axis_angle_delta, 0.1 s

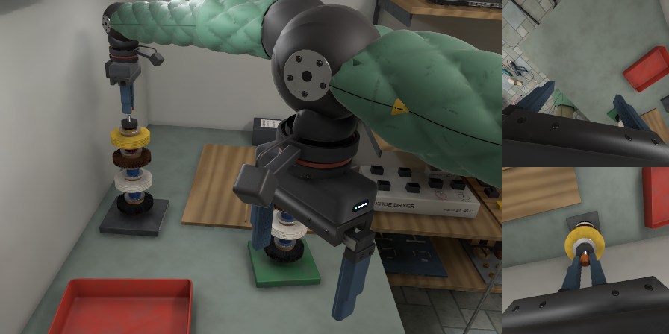R 663 -913 347, 0 0 -100, 63 78 0, 17. L 825 -124 474, 0 0 -100, 0 -100 0, 110. Base. Camera 1091 112 777, -56 -68 -48, -79 61 6

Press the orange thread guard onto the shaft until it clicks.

right position: 0.0 0.0 0.0; rotation: -0.64 -0.71 0.28 0.1; gripper: 0.0
left position: 0.0 0.0 0.0; rotation: 1.00 0.05 -0.02 0.1
base: 0.0 0.0 0.0
